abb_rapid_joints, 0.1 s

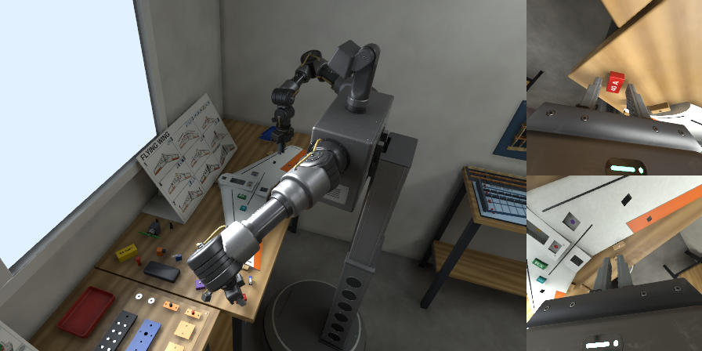R joints 95 43 -118 126 -67 -11 11, 402 -286 172, 0 0 -100, -37 -93 0, 12. L joints 63 72 -118 110 -45 -4 -11, 231 422 21, -23 -26 -94, 75 -66 0, 44. Torso joints 914. Base. Camera -103 1012 1116, 33 -71 -62, -89 -45 4
T_ROB_R: MoveAbsJ [94.9,42.8,-118.3,125.9,-67.4,-11.4,11.4], vmax, fine, tool0;
T_ROB_R: g_MoveTo 11.7;
T_ROB_L: MoveAbsJ [63.3,72.2,-117.9,110.2,-44.5,-3.6,-11.5], vmax, fine, tool0;
T_ROB_L: g_MoveTo 43.7;
Set_torso [913.5];
Set_base [0.0,0.0,0.0];

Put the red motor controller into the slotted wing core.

T_ROB_L: MoveAbsJ [63.3,72.0,-117.8,109.7,-44.8,-2.9,-11.5], vmax, fine, tool0;
T_ROB_L: g_MoveTo 3.7;
